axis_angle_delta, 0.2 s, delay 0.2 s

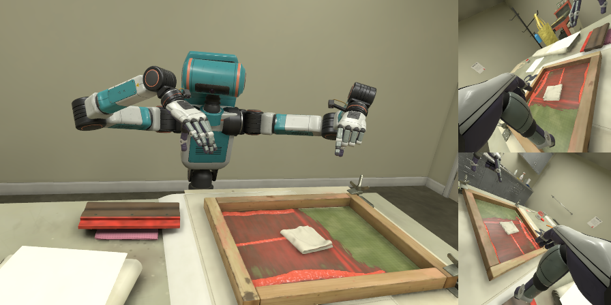R 599 -140 196, 21 16 -97, 79 55 26, 93, tips 15 -10 122, 21 103 119, 4 105 123, -12 106 119, -28 102 98. L 630 281 195, 20 -17 -96, -74 62 -27, 65, tips 15 10 122, 15 -103 118, 6 -37 87, -9 -32 78, -18 -32 70. Camera 1465 -303 504, -90 26 -34, 24 96 10

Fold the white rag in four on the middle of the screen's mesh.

done
